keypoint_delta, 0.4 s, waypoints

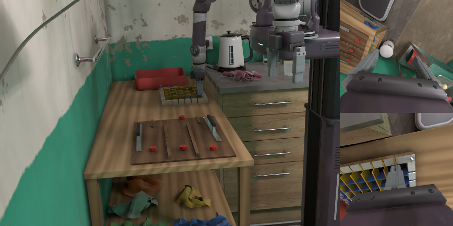R 123 525 1981, 0 100 0, 7 0 -100, 2. L 307 253 1095, 0 100 0, 41 0 -91, 94. Base. Camera 571, -2 30 95, 100 6 0

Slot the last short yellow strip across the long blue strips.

R499502501499500514501500484 L499500500501500501501500501 B500500500
